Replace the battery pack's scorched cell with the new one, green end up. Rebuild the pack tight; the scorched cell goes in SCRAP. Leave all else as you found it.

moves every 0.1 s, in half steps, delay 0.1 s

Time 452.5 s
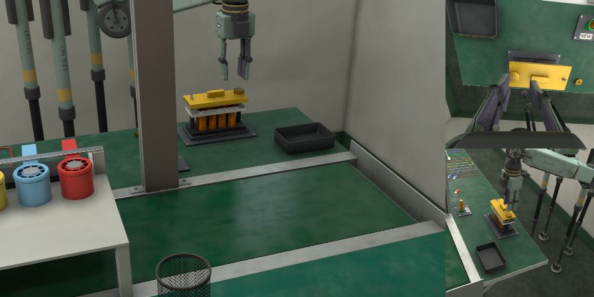C526 R508615593499600500408500461038e508577680

R503514501
hold
hold
R498512501500526500500
R499524503500548500500
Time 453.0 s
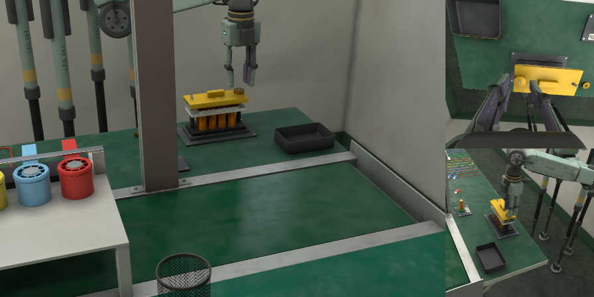C526 R510619593500600500407500463038e508579682

R499528503500536500500
R500522500500512500479
hold
hold
R500500500
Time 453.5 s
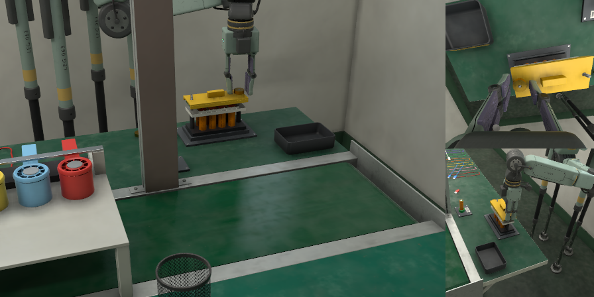C526 R510624594500600500401500483034e509582682

hold
hold
hold
R500500500499500498491
hold
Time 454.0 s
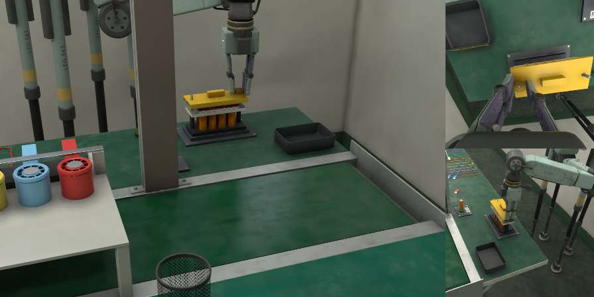C526 R510624594500600500401500483023e509582682

hold
hold
hold
R500500500500450500500
R499500498500402500500
